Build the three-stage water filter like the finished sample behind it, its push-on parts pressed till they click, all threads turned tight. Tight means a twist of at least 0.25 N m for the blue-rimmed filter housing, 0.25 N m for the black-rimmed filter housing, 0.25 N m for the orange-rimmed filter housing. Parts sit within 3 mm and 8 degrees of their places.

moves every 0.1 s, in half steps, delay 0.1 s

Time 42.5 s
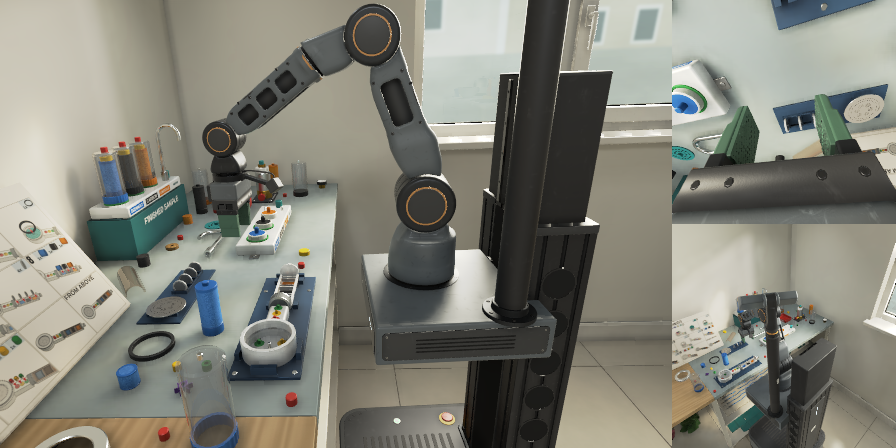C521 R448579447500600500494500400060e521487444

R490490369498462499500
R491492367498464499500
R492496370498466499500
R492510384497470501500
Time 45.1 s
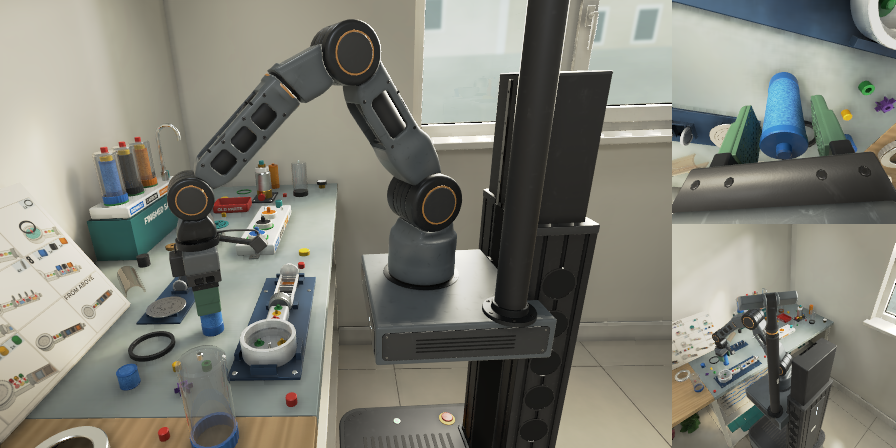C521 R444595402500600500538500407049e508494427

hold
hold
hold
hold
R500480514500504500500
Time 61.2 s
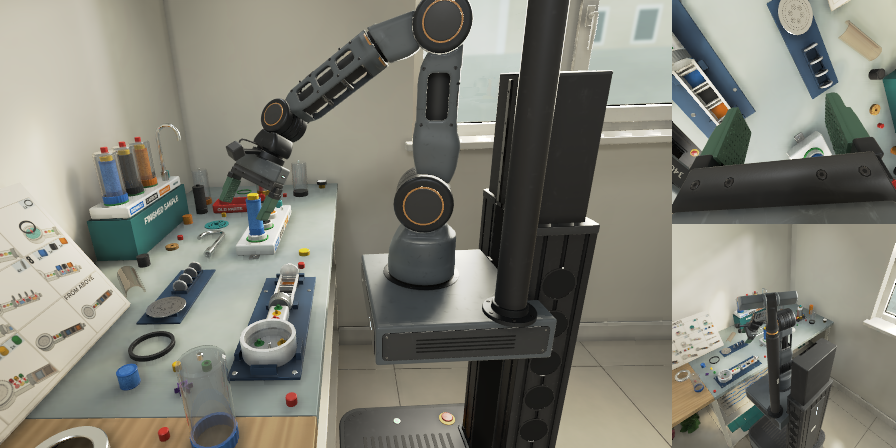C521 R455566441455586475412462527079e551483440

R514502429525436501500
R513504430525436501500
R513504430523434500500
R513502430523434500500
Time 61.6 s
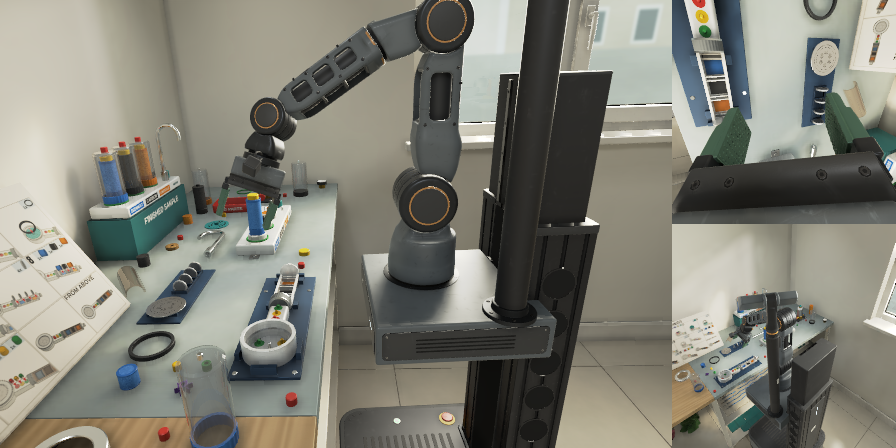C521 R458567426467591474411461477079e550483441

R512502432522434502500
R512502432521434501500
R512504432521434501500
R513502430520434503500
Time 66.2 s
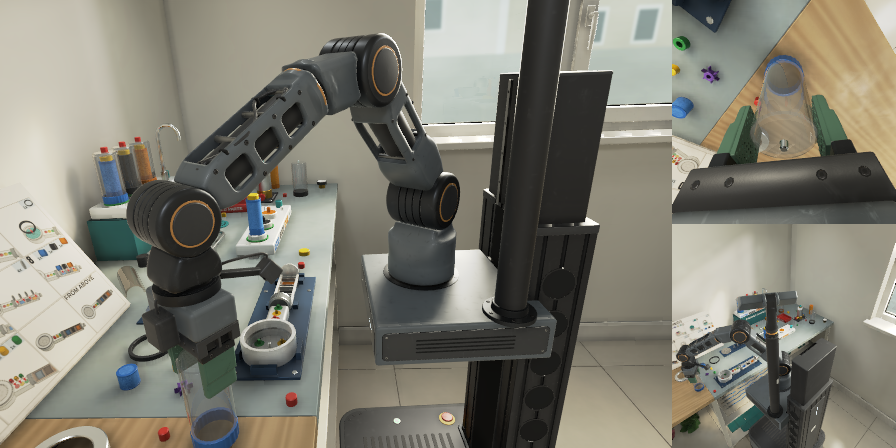C521 R462583345500600500577500436055e513501403

R491440598500510500500
R491444617500510500500
R489448627500510500500
R489456630500510500500
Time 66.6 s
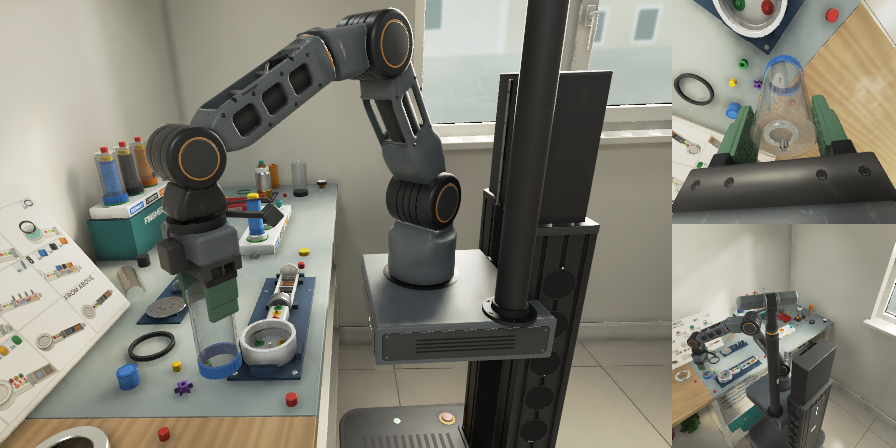C521 R460571365500600499572500431055e519492416

R488460632500512500500
R489464630503512499500
R488464632503512499500
R488464632503514499500
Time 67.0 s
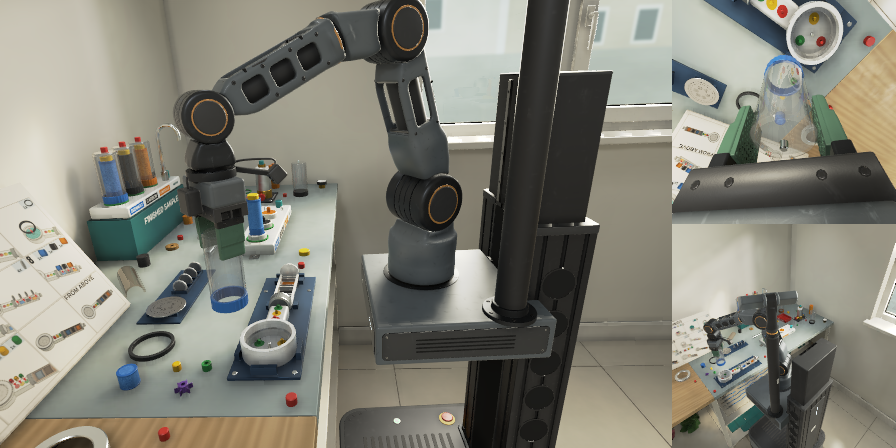C521 R458563392500600499566499425055e527486430

R488462632502516501500
R489462630502516501500
R488462629500518500500
R488464632501520498500
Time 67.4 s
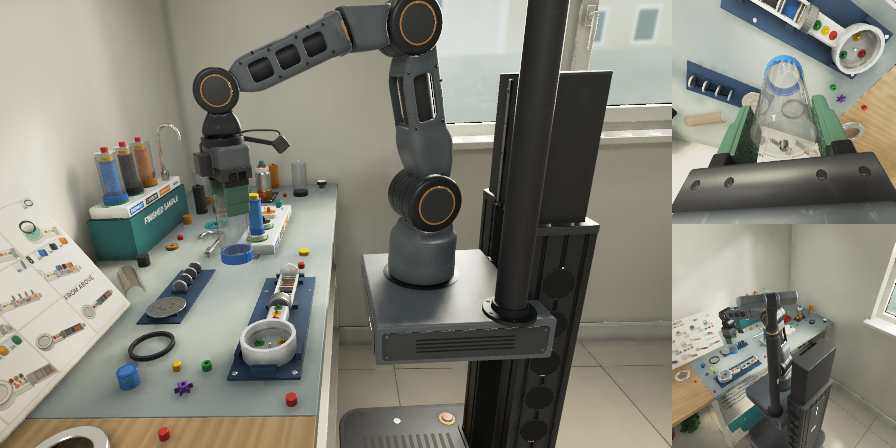C521 R456556418500600499558500418055e535484438

R487464634503520499500
R487462634502520501500
R488462632502520501500
R487462631503520499500
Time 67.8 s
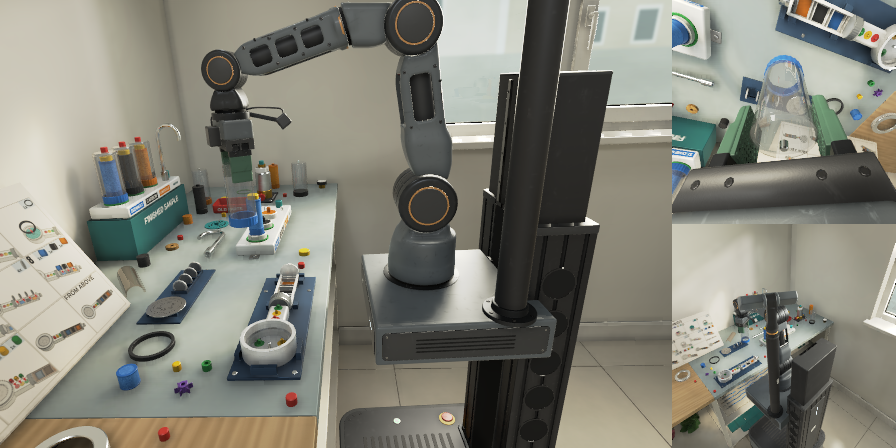C521 R454548445500600499545499411055e537483441

R487464631503520499500
R487464634502520501500
R488470632500520500500
R489492620501518498500
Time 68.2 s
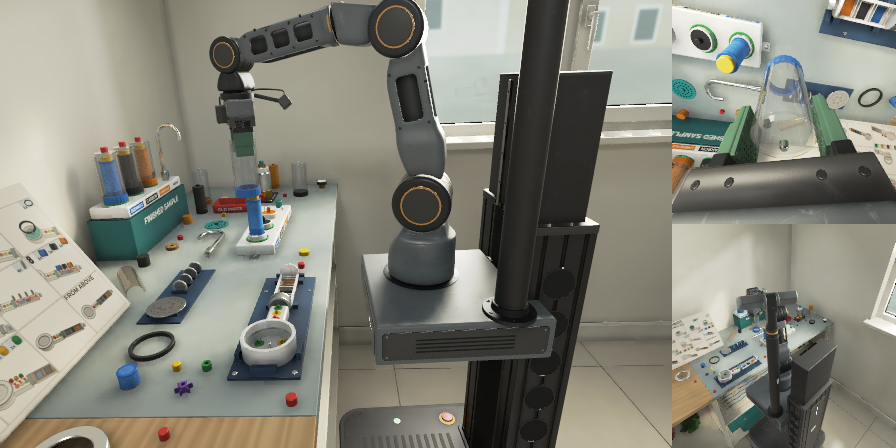C521 R452541472500600499532499405055e533484445

R489514604503516499500
R492526577502514501500
R494526551502510501500
R497518524
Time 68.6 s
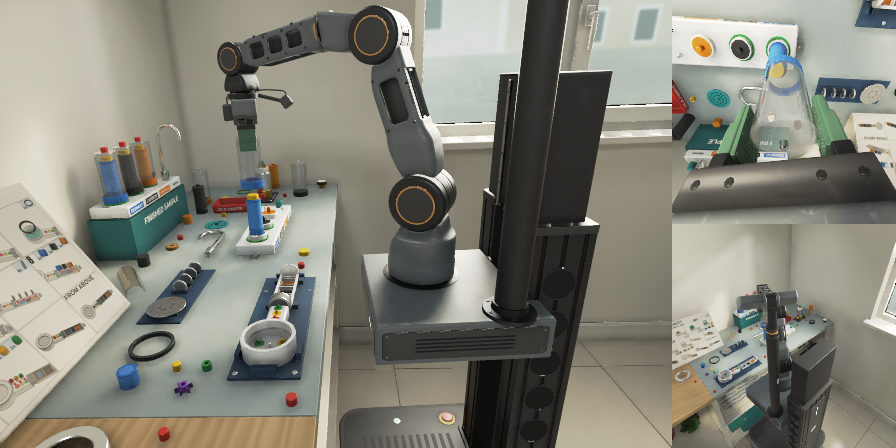C521 R450543491500600499521499402055e525486452

R499508509
hold
hold
R494500501
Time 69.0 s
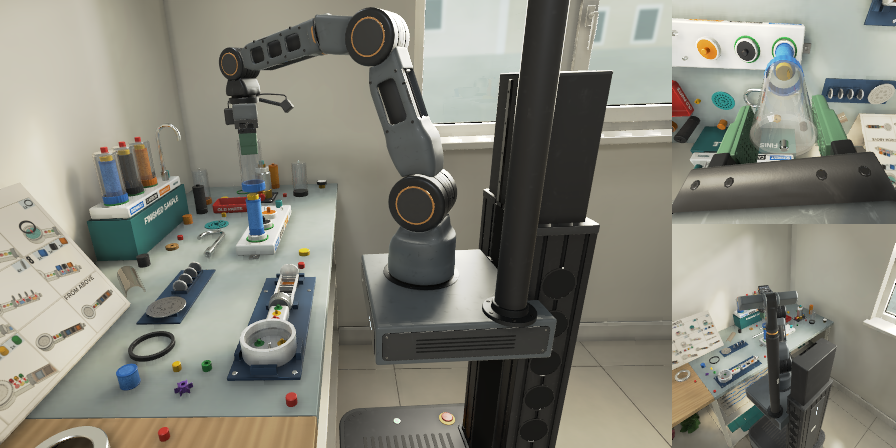C521 R450545493500600500520500402055e524487453

R493502500
R494508501
R497516501
R500538500
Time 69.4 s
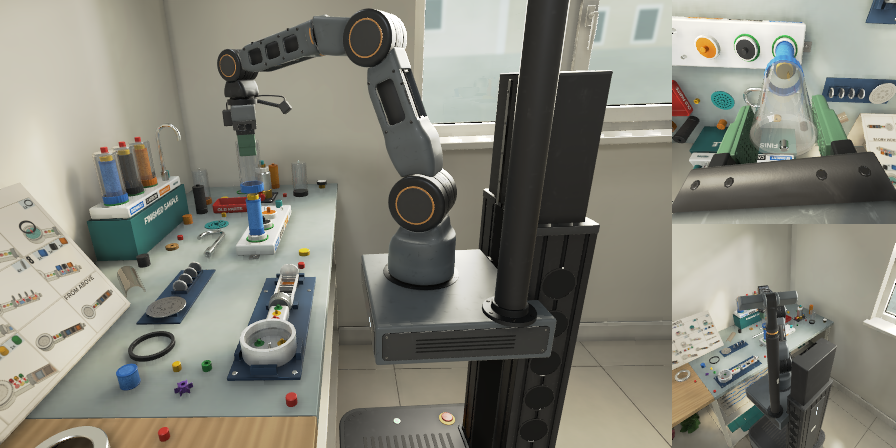C521 R449546493500600500520500402055e523487453

R500560500
R500572500
R500572500
R500572500
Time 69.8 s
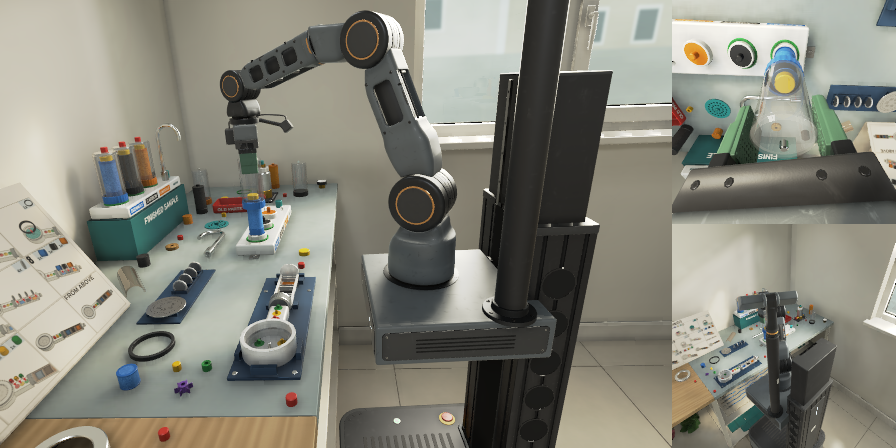C521 R449559493500600500520500402055e522488454

R500568500
R500556500
R500542500
R500528500
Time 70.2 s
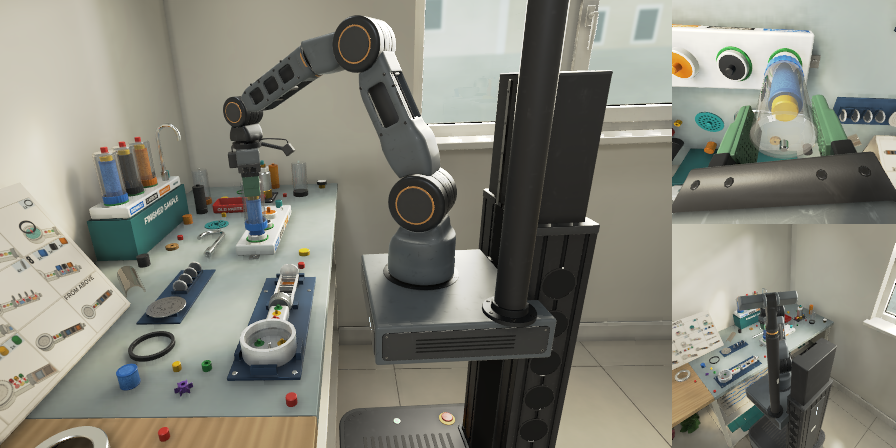C521 R449572493500600500520500402055e518489456

R500524500
R500514500
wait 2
R499500502500500500500
hold
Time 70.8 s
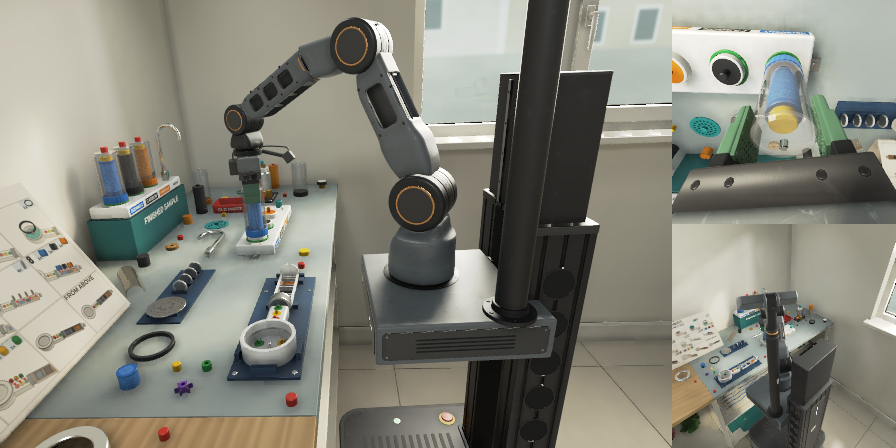C521 R449575493500600499520499402055e517490457

hold
hold
R500500500
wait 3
R500500500500500500504
R499502502
R501504503500510500500
R501506503500550500500
R501506503501590498500
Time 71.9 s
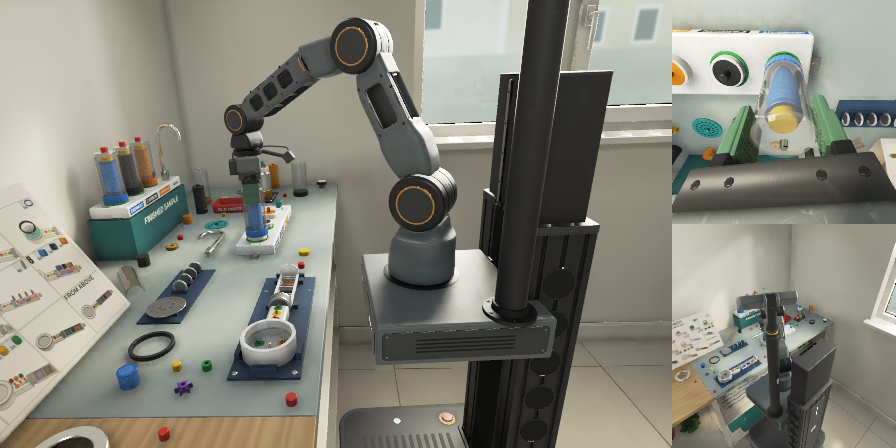C521 R449575493500600499515499401055e517490457

R501506503501608498500
R502506501500612500500
R500506500500612500500
R500506500500614500500
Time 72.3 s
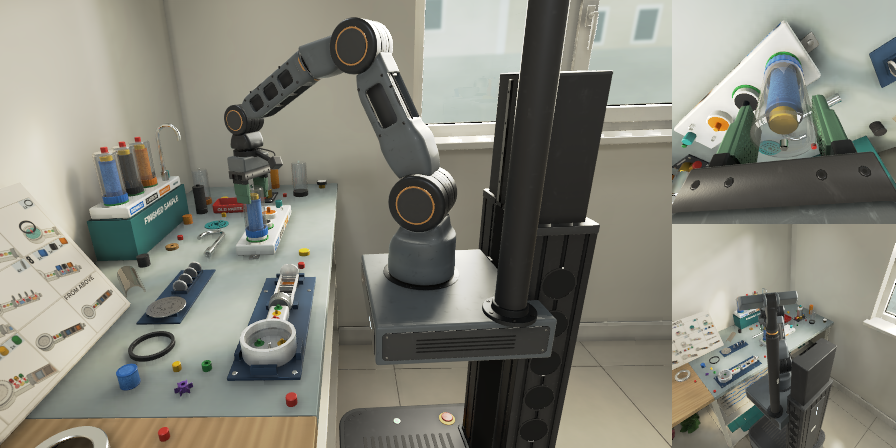C521 R449575493500600500442500418055e517490457

R500506500500614500500
R500506500498614499500
R500506500498612499500
R500506500500612500500
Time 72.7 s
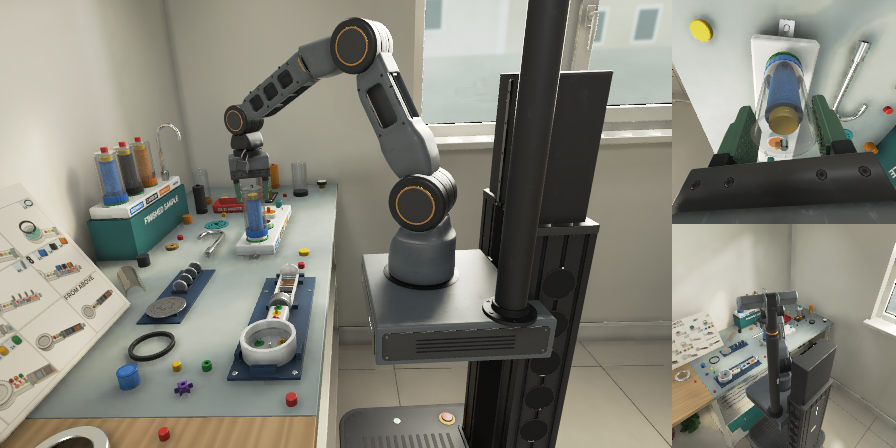C521 R449575493500600500401500484055e517490457

R500506500500614500500
R500506500500614500500
R500506500500612500500
R499506502499612502500
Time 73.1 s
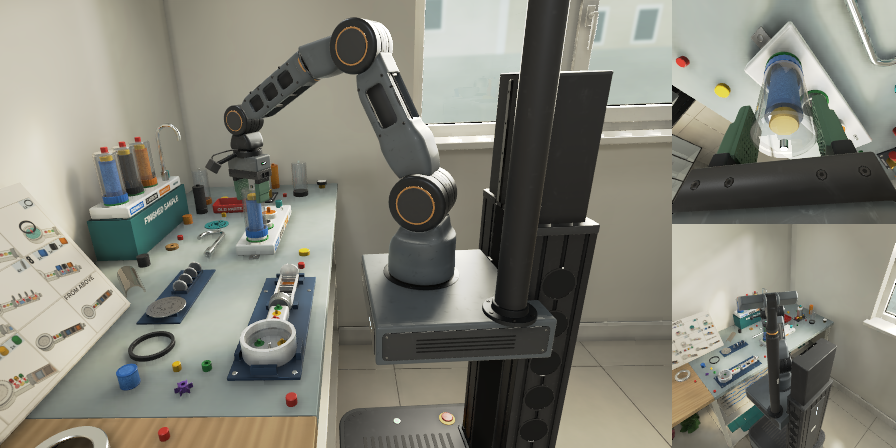C521 R449575493500600500420500560055e517490457

R499506502499614502500
R499506502499614502500
R499506502500612500500
R499506502498604499500
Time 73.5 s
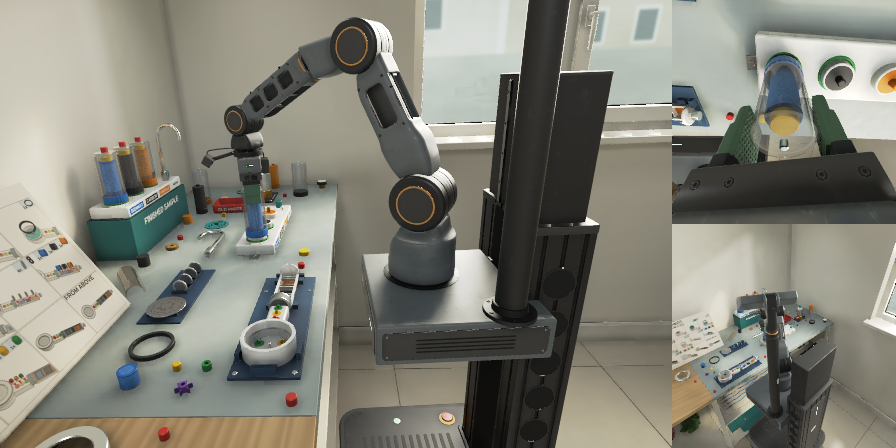C521 R449575493500600500487500599055e517490457

R499506502498566499500
hold
hold
R499500502500500500500
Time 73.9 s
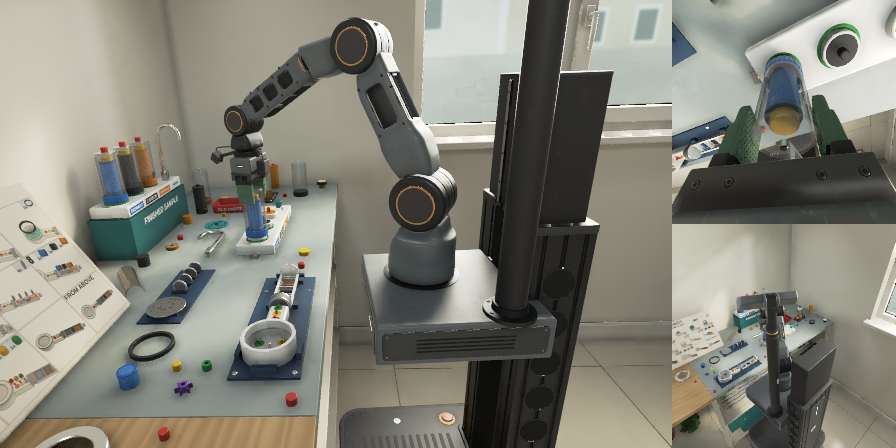C521 R449576493500600500525500597055e517490457

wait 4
R500500500
hold
hold
hold
R500500500500500500511
R500504500
hold
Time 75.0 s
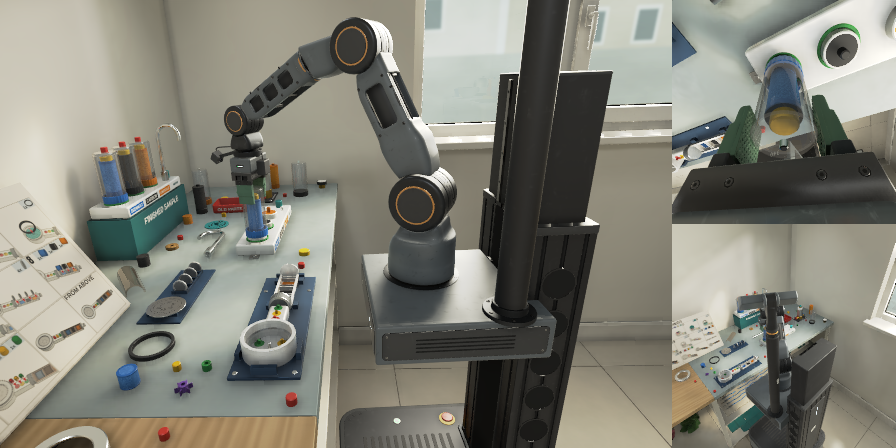C521 R449576493500600501525499597055e517490456

R500506500
R500502500
hold
R500500500498488499500
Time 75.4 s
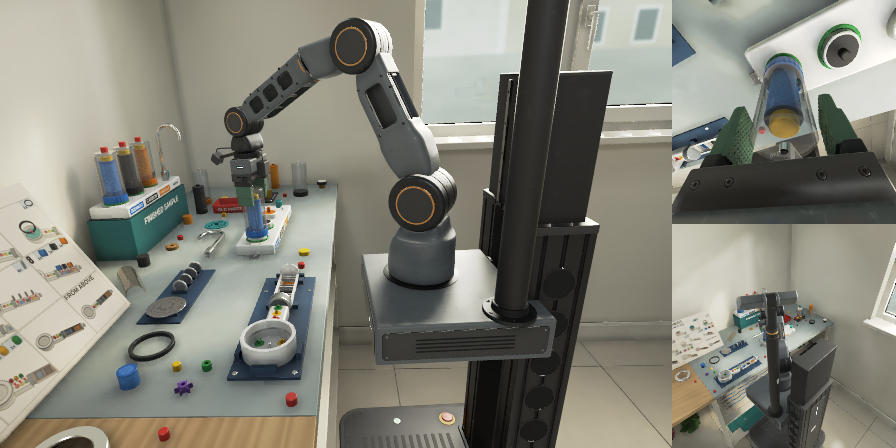C521 R449576493500600500525500597066e517490457

R500500500500446500500
R500500500500406500500
R500500500500388500500
R500500500500386500500
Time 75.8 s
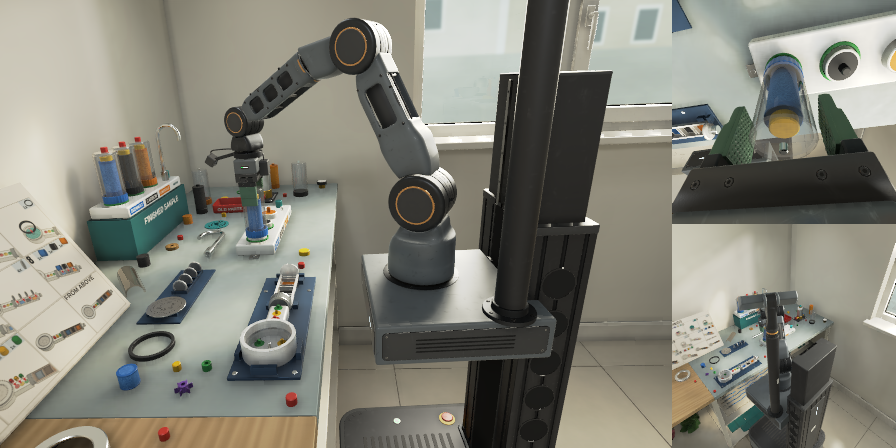C521 R449576493500600500490500600066e517490457

R500500500500384500500
R500500500500384500500
R500500500500384500500
R500500500500384500500
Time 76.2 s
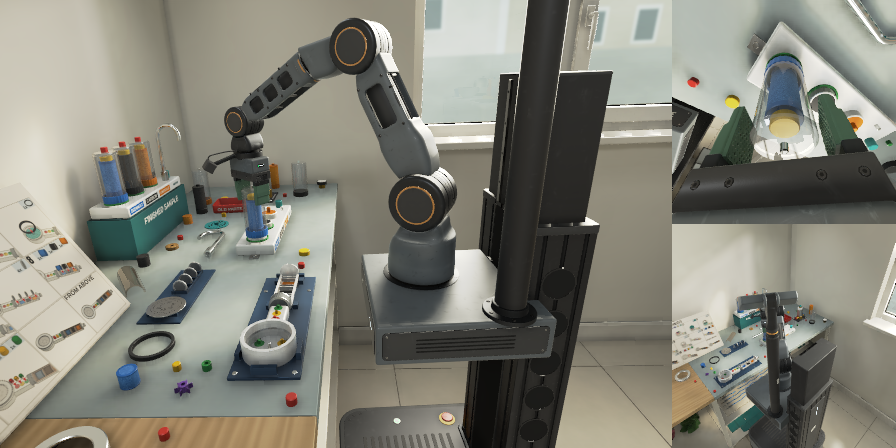C521 R449576493500600500421500561066e517490457

R500500500500384500500
R500500500500384500500
R500500500500384500500
R500500500500384500500
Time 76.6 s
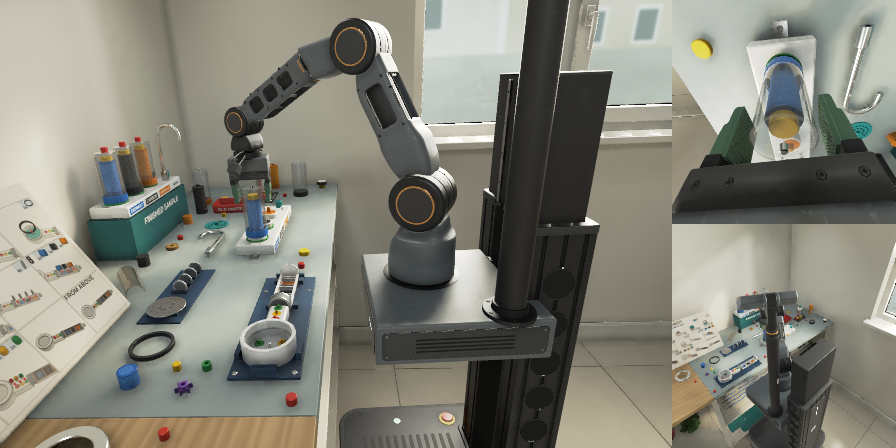C521 R449576493500600500402500483066e517490457

R500500500500384500500
R500500500500384500500
R500500500502384501500
R500500500502384501500
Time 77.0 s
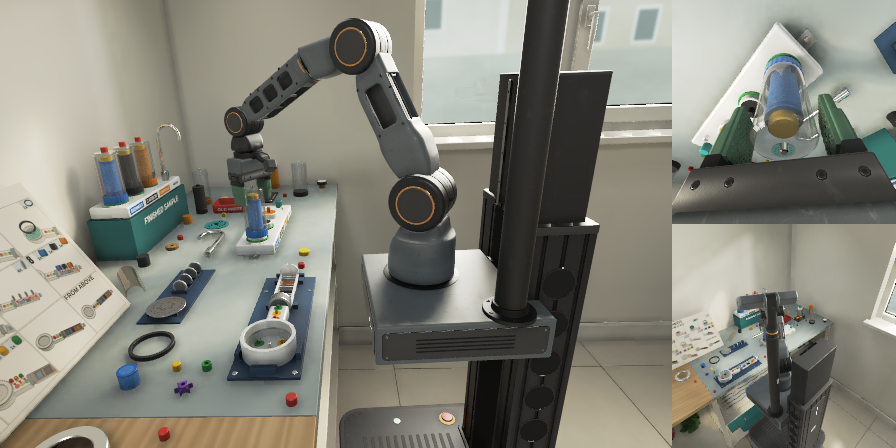C521 R449576493500600500446500416066e516490457

R500500500500384500500
R500500500500384500500
R500500500500384500500
R500498500502384501500
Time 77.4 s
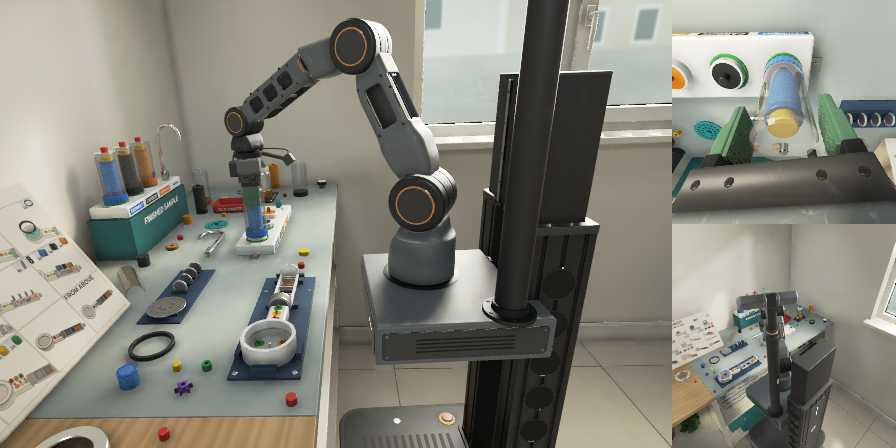C521 R449576493500600500526500403066e517490457

R500500500502384501500
R500500500501386498500
R500500500501384498500
R500500500500384500500
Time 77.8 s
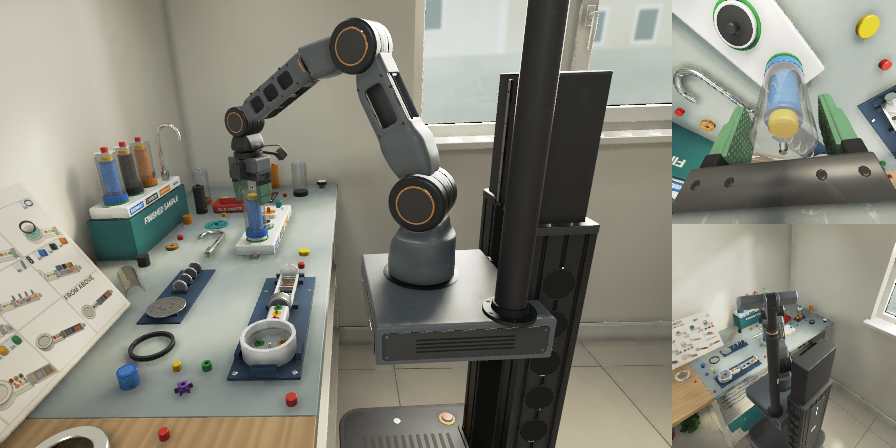C521 R449576493500600500588500453066e517490457

R500500500500384500500
R500500500500384500500
R500500500500384500500
R500500500500400500500
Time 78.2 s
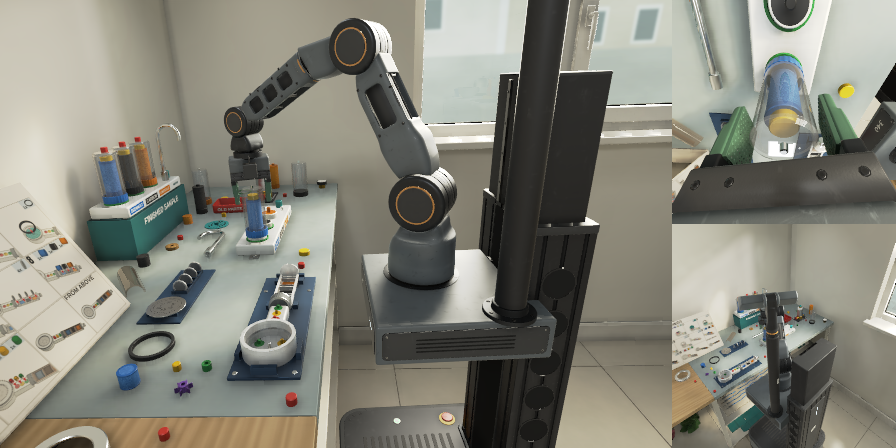C521 R449576493500600500594500534066e516490457

R500500500500440500500
R500500500500478500500
hold
R500500500500500500484
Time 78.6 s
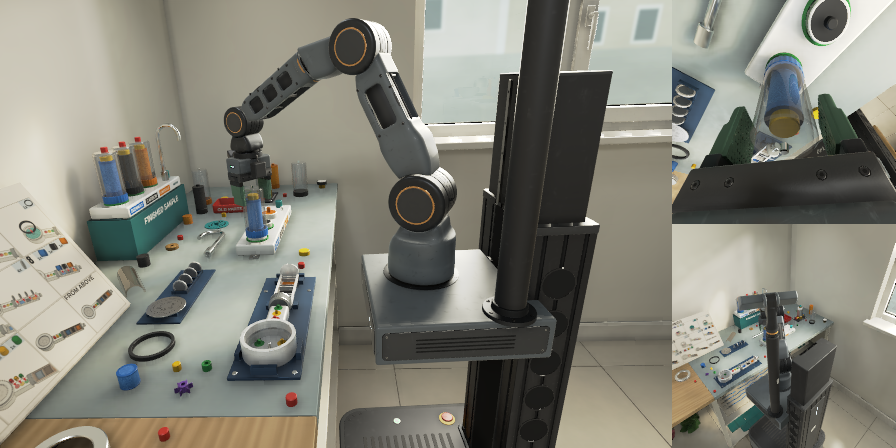C521 R449576493501600500568500574066e516490457

R500500500
hold
hold
hold
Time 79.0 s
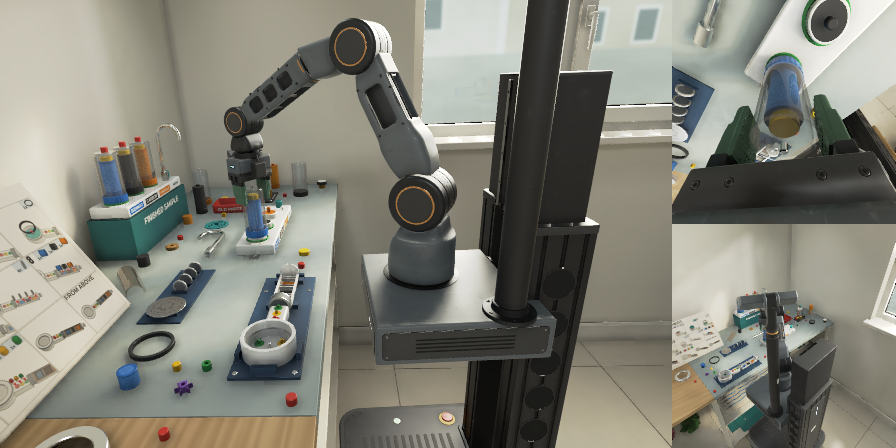C521 R449576493501600500568500574056e516490457

hold
hold
R500500500500500500493
R500500500500500500504
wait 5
R500500500500546500500
R500500500500592500500
R500500500500616500500
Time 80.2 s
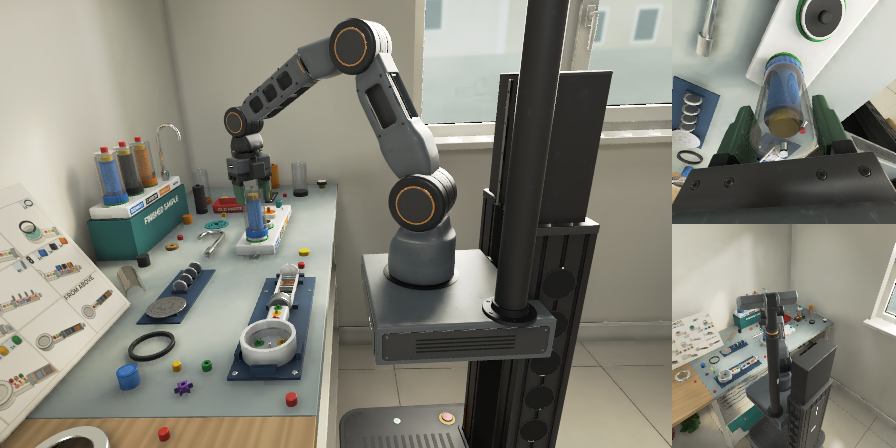C521 R449576493501600500582500558056e516490457

R500500500500616500500
R500500500500616500500
R500500500500614500500
R500500500500616500500
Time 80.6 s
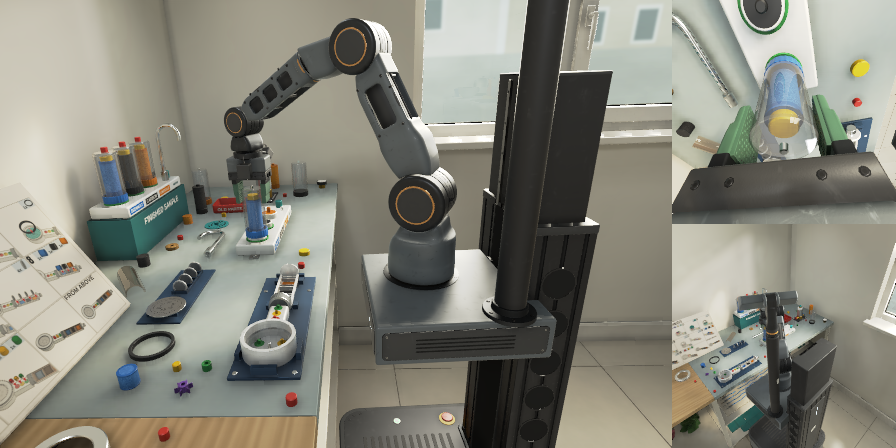C521 R449576493500600500598500479056e516490457

R500500500500616500500
R500500500500616500500
R500500500500616500500
R500500500500616500500
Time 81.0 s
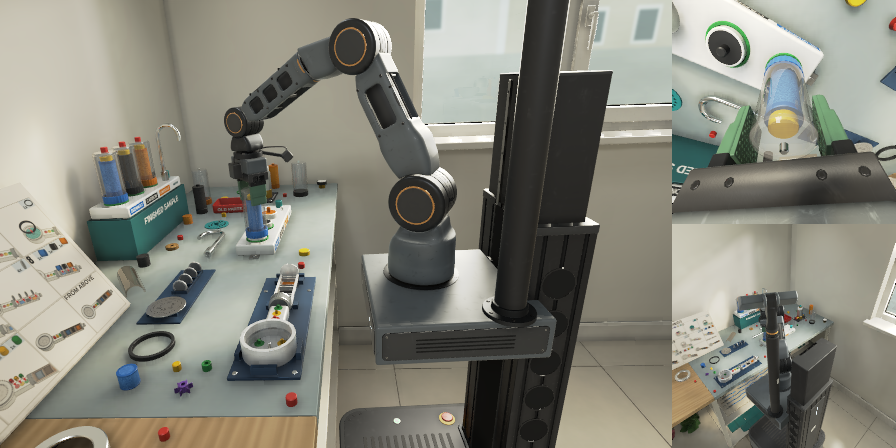C521 R449577493500600500551500414056e516490457

R500500500500616500500
R500500500500616500500
R500500500500616500500
R500500500500616500500
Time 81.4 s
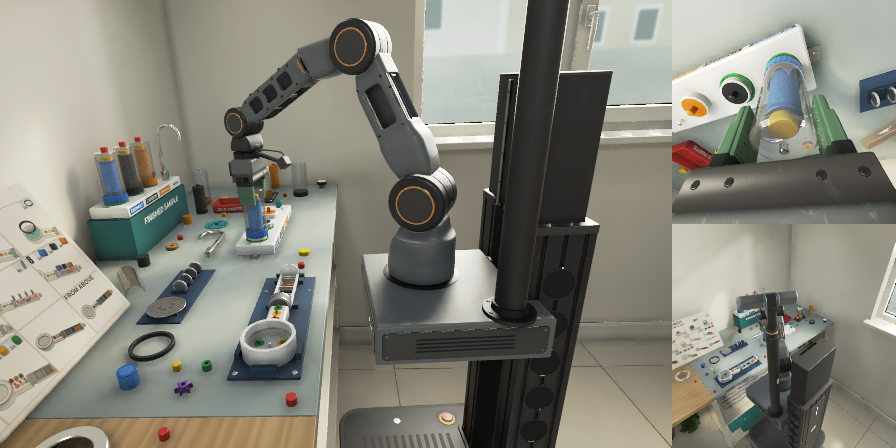C521 R449577493500600500471500404056e516490457

R500500500500616500500
R500500500500614500500
R500500500500614500500
R500500500500616500500
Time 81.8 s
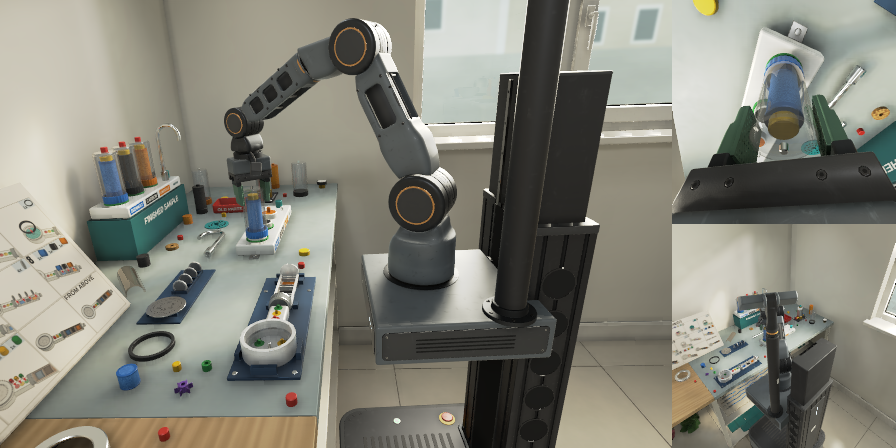C521 R449577493500600500410500457056e516490457

R500500500500616500500
R500500500499616502500
R500500500499616502500
R500500500499616502500
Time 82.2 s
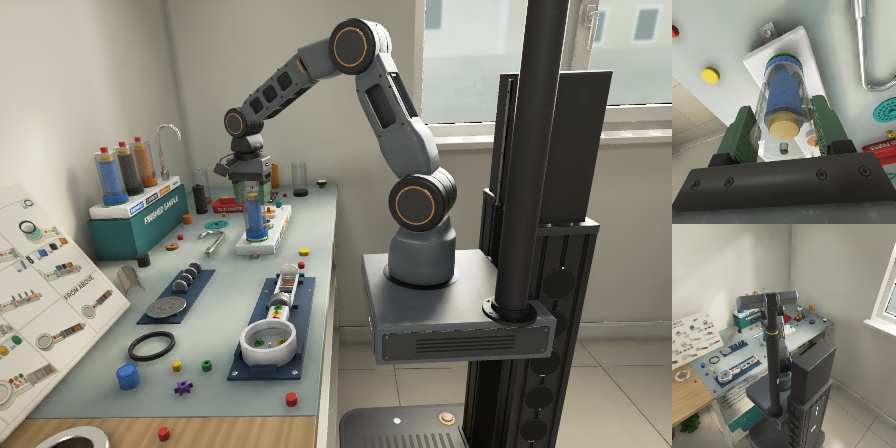C521 R449577493500600500407500537056e516490457

R500500500499616502500
R500500500500616500500
R500500500500616500500
R500500500500616500500
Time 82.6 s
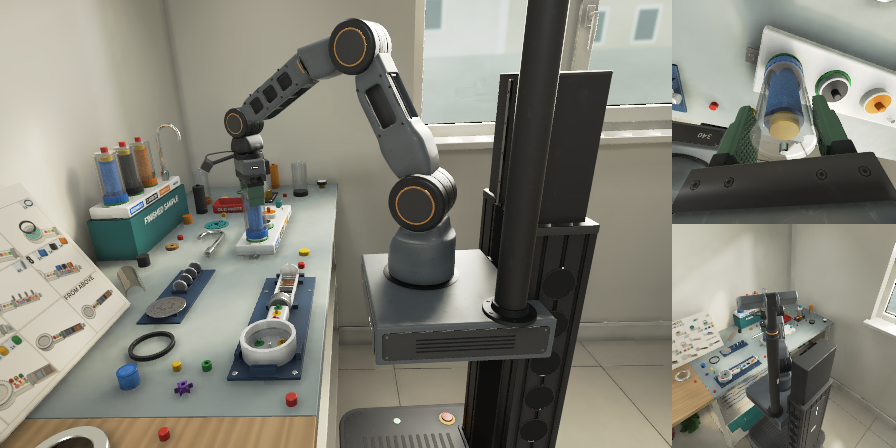C521 R449577493500600500464500593056e516490457

R500500500500608500500
R500500500500570500500
R500500500500528500500
hold
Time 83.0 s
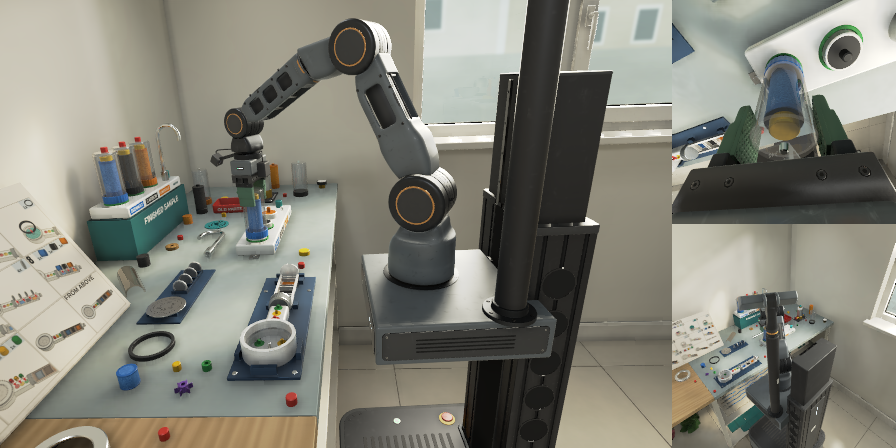C521 R449577493500600500525500597056e516490457

hold
R500500500500500500510
hold
hold
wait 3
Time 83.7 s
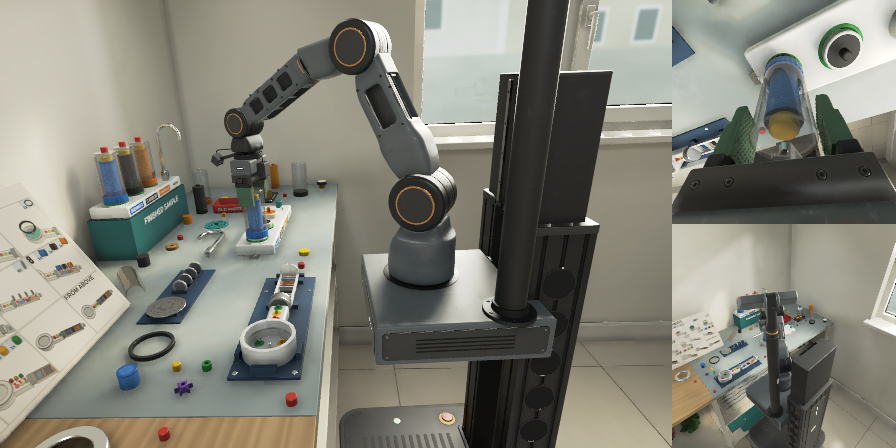C521 R449577493500600500525500597065e516490457

R500500500500492500500
R500500500500454500500
R500500500500412500500
R500500500500390500500
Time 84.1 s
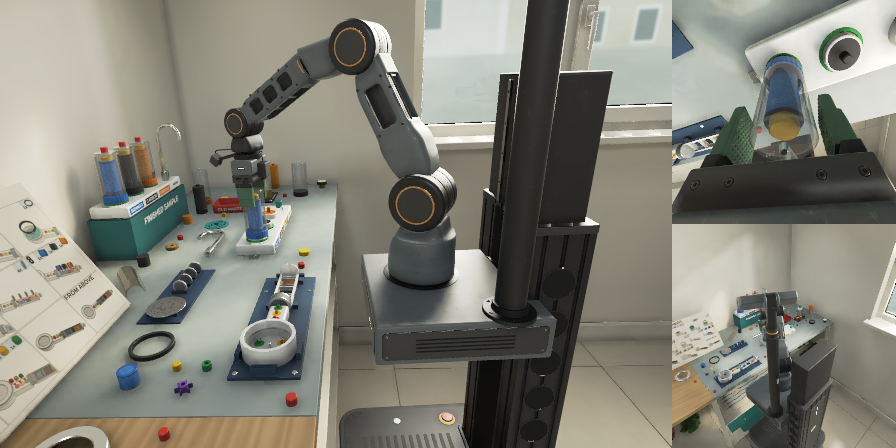C521 R449577493500600500513500599066e516490457

R500500500500386500500
R500498500500384500500
R500498500500384500500
R500500500500384500500
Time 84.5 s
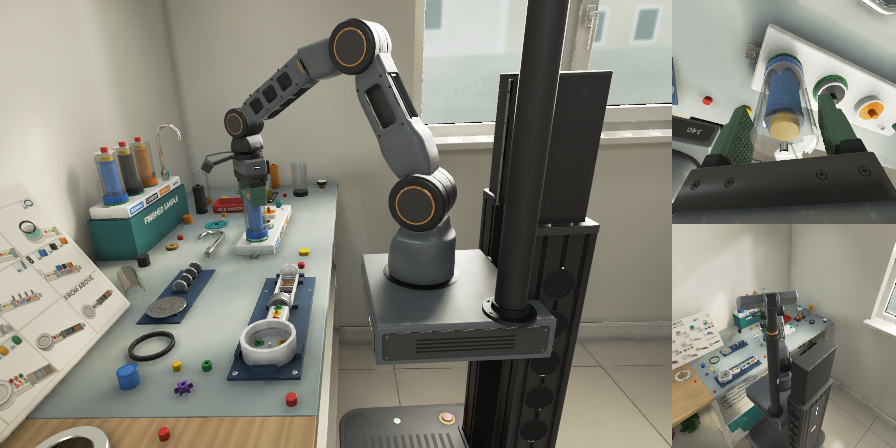C521 R449577493500600500438500578066e516490457

R500500500500384500500
R500500500500384500500
R500500500500386500500
R500500500500386500500
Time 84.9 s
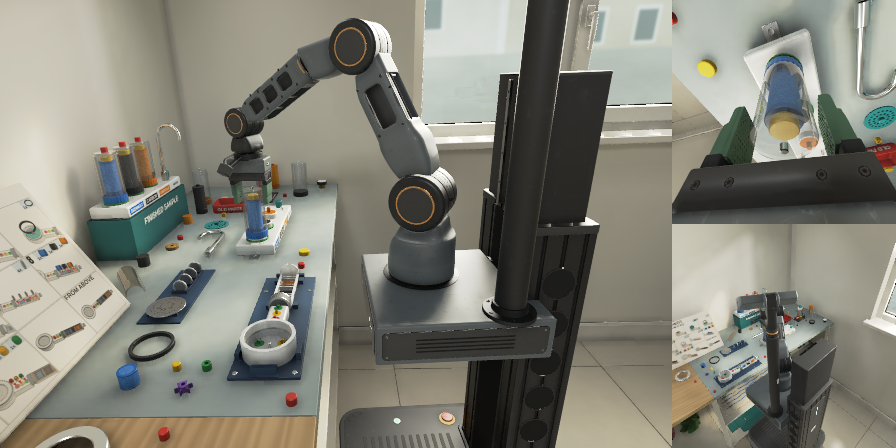C521 R449577493500600500400500507066e516490457

R500500500500384500500
R500500500500384500500
R500500500500386500500
R500500500500384500500
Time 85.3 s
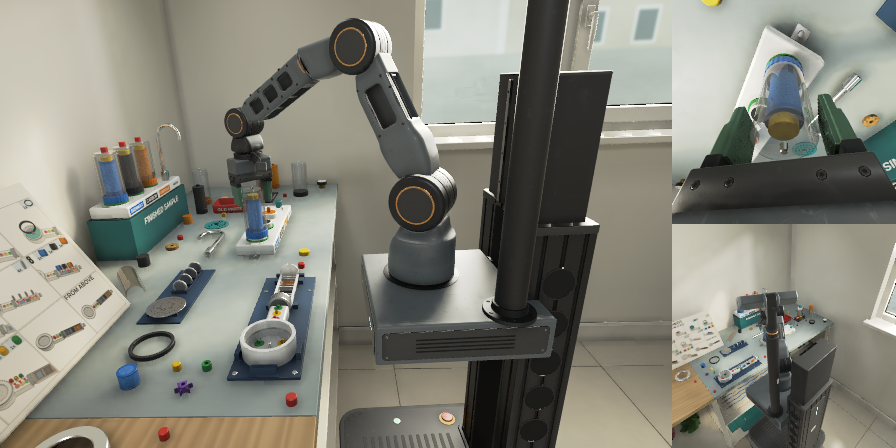C521 R449577493500600500427500431066e516490457

R500500500500384500500
R500500500500384500500
R500500500500386500500
R500500500502384501500
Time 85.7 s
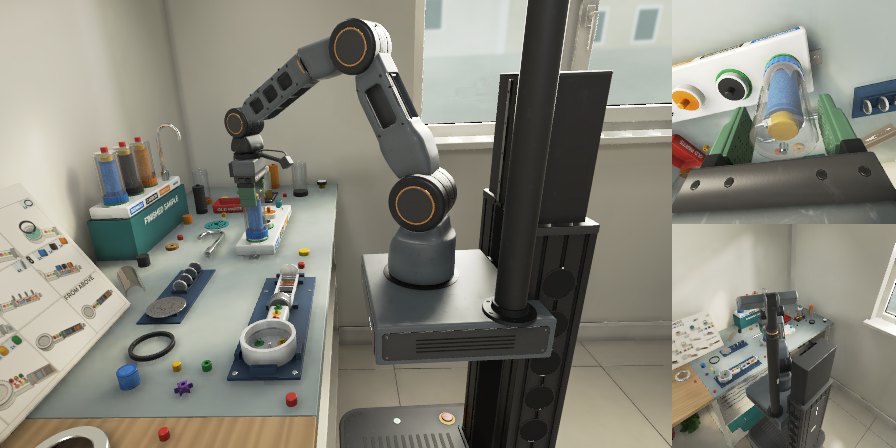C521 R449577493500600500501500400066e516490457

R500500500502384501500
R500500500500384500500
R500500500500386500500
R500500500500384500500
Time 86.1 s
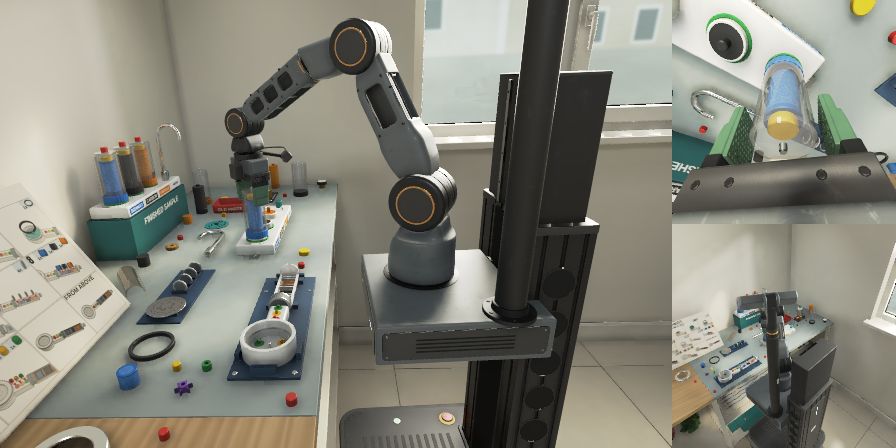C521 R449577493500600500575500433066e516490457

R500500500502384501500
R500500500502384501500
R500500500500384500500
R500500500500384500500
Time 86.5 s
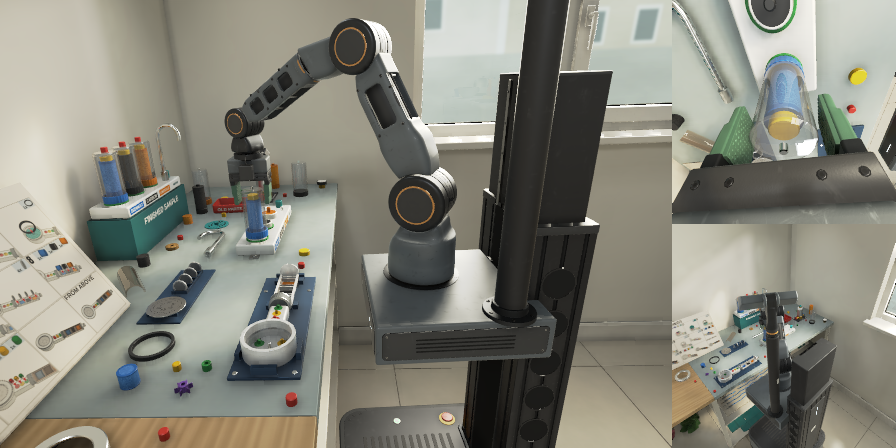C521 R449577493500600500600500510066e516490457

R500500500500392500500
R500500500500430500500
hold
R500500500500496500500
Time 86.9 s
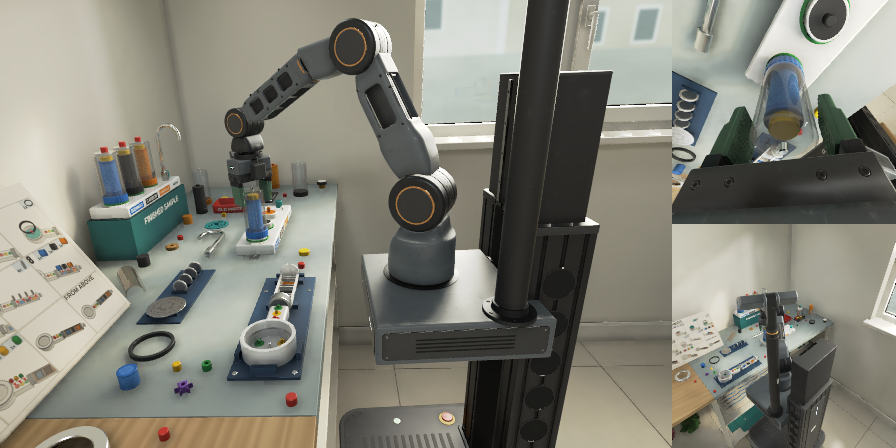C521 R449577493500600500569500572066e516490457

R500500500500500500484
hold
hold
hold
hold
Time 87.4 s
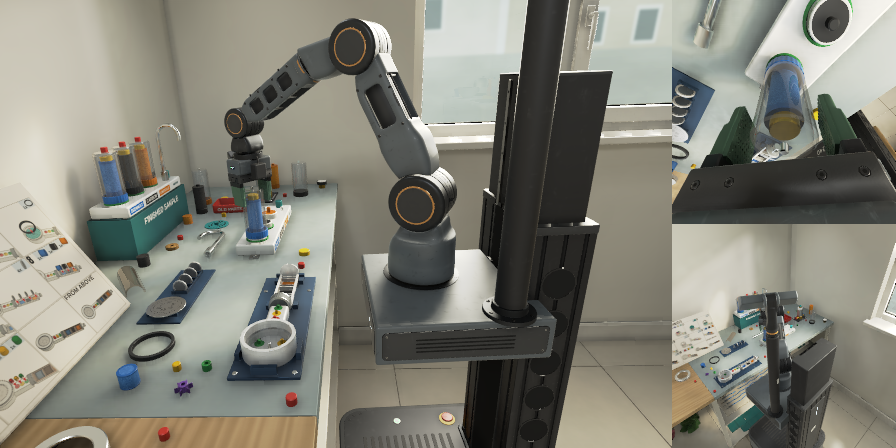C521 R449577493500600500568500573061e516490457

hold
hold
R500500500500500500493
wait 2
R500500500500546500500
R500500500500592500504
